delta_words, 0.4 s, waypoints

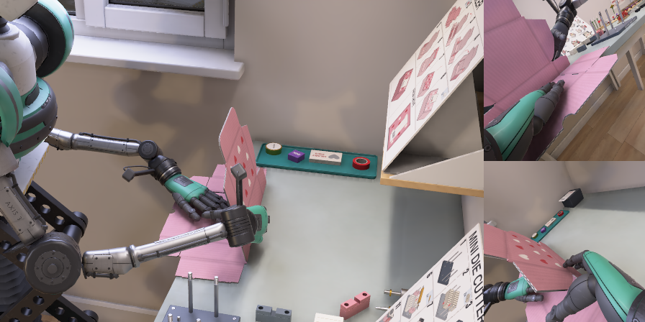R -7 819 1248, -52 46 72, 85 26 45, 96, tips 15 -12 123, 20 93 127, 4 106 126, -13 107 122, -28 105 102. L -93 949 1379, 24 92 -29, -75 37 55, 29, tips 55 -104 74, 27 -143 97, 4 -153 102, -18 -145 97, -40 -124 84. Base. Camera 1704, 1 48 88, 100 -2 0

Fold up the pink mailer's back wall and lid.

R right 29 up 14 away 2 tipaway 5 cw 15 tipleft 15 close 1t500500500i501511498m500500500r500500500l500500500 L left 3 up 8 away 1 tipaway 1 tipleft 2 close 3i500500500m499505505r500508509l500501500 B500500500
